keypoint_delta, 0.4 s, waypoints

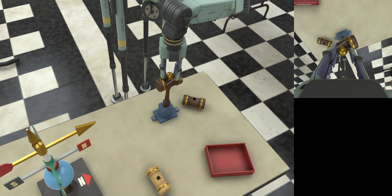R 88 650 638, 0 100 0, -100 0 -5, 37. Base. Camera 1657, 1 78 62, 100 -1 0

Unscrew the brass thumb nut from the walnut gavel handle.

R500500500461500487540500513 B500500500
